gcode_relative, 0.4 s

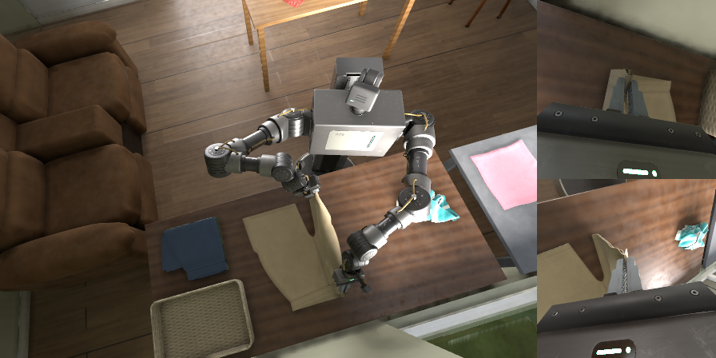R 336 -152 243, -14 46 -88, -26 84 48, 4. L 731 -26 145, 54 -7 -84, 25 -94 24, 8. Base. Camera 712 -255 1367, -35 -8 -93, -7 100 -7

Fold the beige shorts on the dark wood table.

T1 G91 G1 X9.1 Y-12.8 Z9.5 A0.4 B0.2 C0.0 S0.0
T2 G91 G1 X-1.4 Y-9.3 Z7.7 A1.4 B0.0 C0.1 S4.7
